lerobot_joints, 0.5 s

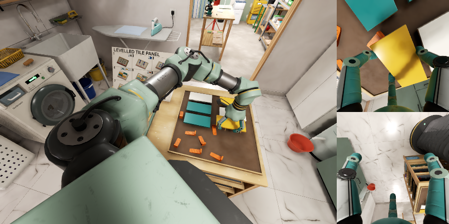R joints -7 101 12 115 -113 108 82, 346 -478 266, 0 0 -100, 0 100 0, 142, tips 0 -82 147, 71 41 147, -71 41 147. L joints 86 24 -111 75 -111 80 64, 574 156 57, 0 0 -100, 82 57 0, 82, tips 0 61 146, 36 -24 146, -35 -24 146. Torso joints 490. Base. Head 50 50. Camera 77 56 641, 41 49 -77, 76 -65 -1
{"right_j1.pos": -7.4, "right_j2.pos": 100.7, "right_j3.pos": 11.6, "right_j4.pos": 115.1, "right_j5.pos": -113.3, "right_j6.pos": 108.1, "right_j7.pos": 82.2, "right_grip.pos": 100, "right_thumb_x.pos": 0.0, "right_thumb_y.pos": -81.8, "right_thumb_z.pos": 146.7, "right_index_x.pos": 70.7, "right_index_y.pos": 40.8, "right_index_z.pos": 146.7, "right_middle_x.pos": -70.7, "right_middle_y.pos": 40.8, "right_middle_z.pos": 146.7, "left_j1.pos": 86.1, "left_j2.pos": 24.0, "left_j3.pos": -110.7, "left_j4.pos": 75.1, "left_j5.pos": -110.8, "left_j6.pos": 79.7, "left_j7.pos": 63.8, "left_grip.pos": 58, "left_thumb_x.pos": 0.0, "left_thumb_y.pos": 60.9, "left_thumb_z.pos": 146.3, "left_index_x.pos": 36.3, "left_index_y.pos": -23.7, "left_index_z.pos": 146.4, "left_middle_x.pos": -35.4, "left_middle_y.pos": -24.0, "left_middle_z.pos": 146.3, "t1.pos": 490.0, "forward.pos": 0.0, "left.pos": 0.0, "turn_left.pos": 0.0, "pan.pos": 49.5, "tilt.pos": 49.8}

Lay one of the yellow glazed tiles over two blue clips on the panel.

{"right_j1.pos": -7.5, "right_j2.pos": 100.6, "right_j3.pos": 11.5, "right_j4.pos": 114.9, "right_j5.pos": -113.4, "right_j6.pos": 107.9, "right_j7.pos": 82.1, "right_grip.pos": 100, "right_thumb_x.pos": 0.0, "right_thumb_y.pos": -81.8, "right_thumb_z.pos": 146.7, "right_index_x.pos": 70.7, "right_index_y.pos": 40.8, "right_index_z.pos": 146.7, "right_middle_x.pos": -70.7, "right_middle_y.pos": 40.8, "right_middle_z.pos": 146.8, "left_j1.pos": 92.4, "left_j2.pos": 46.1, "left_j3.pos": -114.3, "left_j4.pos": 102.6, "left_j5.pos": -115.9, "left_j6.pos": 80.9, "left_j7.pos": 68.4, "left_grip.pos": 47, "left_thumb_x.pos": 0.0, "left_thumb_y.pos": 35.3, "left_thumb_z.pos": 144.7, "left_index_x.pos": 34.3, "left_index_y.pos": -7.7, "left_index_z.pos": 144.4, "left_middle_x.pos": -28.4, "left_middle_y.pos": -3.1, "left_middle_z.pos": 142.3, "t1.pos": 490.2, "forward.pos": 0.0, "left.pos": 0.0, "turn_left.pos": 0.0, "pan.pos": 49.4, "tilt.pos": 49.8}
